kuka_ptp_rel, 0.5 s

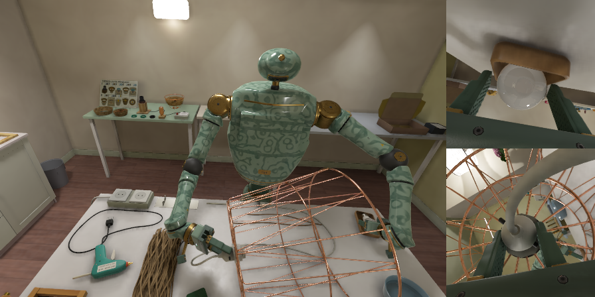R joints 33 19 -19 58 139 -75 30, 572 -129 164, 36 93 -1, -24 8 -97, 38. L joints 60 57 -99 67 -136 128 138, 256 493 38, -79 12 -61, -15 -99 -1, 74. Torso joints 451. Base. Camera 988 -114 794, -86 -9 -51, -13 99 3

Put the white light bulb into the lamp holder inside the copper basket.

R: PTP_REL {A1 -0.08, A2 0.04, A3 0.01, A4 0.15, A5 0.00, A6 0.04, A7 0.03}
R: GRIP(0.0)
L: PTP_REL {A1 2.33, A2 2.53, A3 -0.66, A4 4.33, A5 -0.83, A6 2.16, A7 0.35}
L: GRIP(53.7)
